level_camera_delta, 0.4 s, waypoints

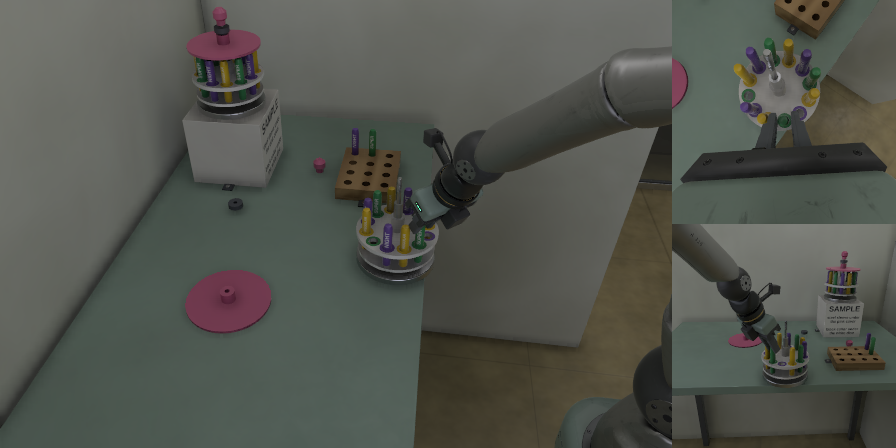R 139 642 804, -26 87 43, 86 0 51, 19. Base. Camera 767, -1 62 78, 100 2 0

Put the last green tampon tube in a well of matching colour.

R500495500
